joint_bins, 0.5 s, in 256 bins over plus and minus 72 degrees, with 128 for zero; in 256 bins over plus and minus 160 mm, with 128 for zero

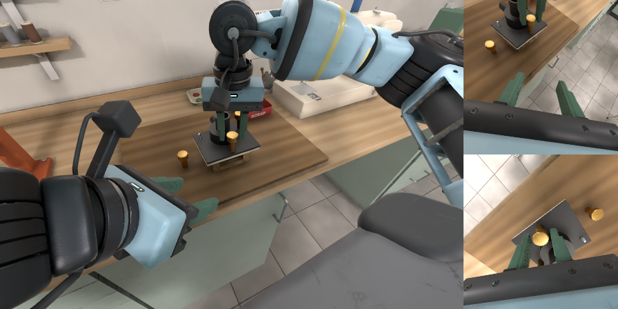R joints 126 43 -84 104 -81 100 -91, 495 -207 1027, 0 1 -100, 47 88 1, 33. L joints 101 16 -60 136 -121 88 46, 361 -67 1062, 36 -64 -68, -88 -48 -1, 56. Torso joints 401. Base. Head -29 45. Camera 188 -39 1308, 63 -34 -70, -48 -88 0

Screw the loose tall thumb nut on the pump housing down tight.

124 128 132 128 126 131 25 76 128 128 128 128 128 128 128 130 129 128 128 128 128 128
